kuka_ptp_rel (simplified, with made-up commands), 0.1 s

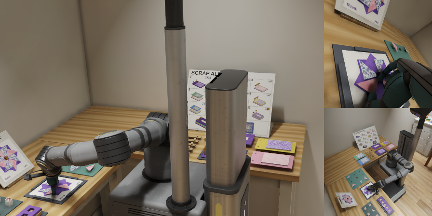R joints -89 78 -73 112 52 42 54, 451 106 2, -1 -3 -100, 57 -82 2, 17, tips 14 18 91, 14 58 92, 5 37 55. Torso joints 533. Base. Camera -411 1059 734, 38 -86 -34, -92 -39 -5

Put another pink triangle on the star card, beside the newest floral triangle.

GRIP(18.4)
SET_thumb({thumb_x 0.5, thumb_y -4.1, thumb_z 1.6})
SET_index({index_x -0.7, index_y 6.8, index_z 1.8})
